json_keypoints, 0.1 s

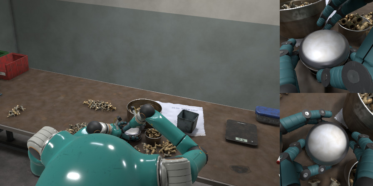R 570 79 51, 41 46 -79, 80 -60 6, 101, tips 0 -56 145, 12 64 147, -12 60 148. L 565 80 33, 73 -53 -43, -62 -78 -9, 100, tips 0 51 149, 12 -75 147, -12 -58 149. Camera -608 -318 896, 85 26 -45, 32 -95 5
{"right": {"points": [520.7, 24.1, 146.3, 521.2, 115.4, 47.6, 617.9, 42.8, 55.3], "thumb": [0.0, -56.1, 145.4], "index": [11.5, 64.0, 147.1], "middle": [-11.5, 60.3, 148.5]}, "left": {"points": [477.7, 143.7, 84.9, 527.9, 33.0, 27.9, 602.7, 126.8, 38.8], "thumb": [0.0, 51.2, 149.1], "index": [11.5, -74.6, 146.6], "middle": [-11.5, -58.2, 148.5]}}

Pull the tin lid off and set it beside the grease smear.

{"right": {"points": [521.0, 19.7, 158.2, 527.5, 106.6, 60.1, 612.2, 43.0, 66.8], "thumb": [0.0, -42.5, 145.6], "index": [11.5, 64.1, 147.0], "middle": [-11.5, 37.3, 150.5]}, "left": {"points": [478.0, 143.4, 84.9, 532.8, 38.4, 28.6, 598.5, 121.0, 38.3], "thumb": [0.0, 30.2, 148.7], "index": [11.5, -74.5, 146.7], "middle": [-11.5, -30.7, 149.2]}}
